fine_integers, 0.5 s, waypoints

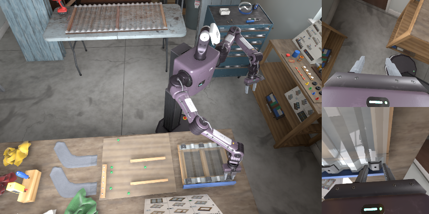R 669 -252 61, 30 -23 -93, 61 79 -1, 43. L 356 388 204, 35 -12 -93, -34 -94 -1, 62. Base. Camera 612 -854 1404, -42 39 -82, 67 75 2
66895,-25199,6076,8865,26276,-1809,4262,35568,38751,20363,29868,-5189,5806,6203,0,0,0

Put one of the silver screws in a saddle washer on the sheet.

66345,-25546,9830,9010,26269,-1739,1962,35575,38762,20355,29874,-5194,5813,6203,-3,-3,1
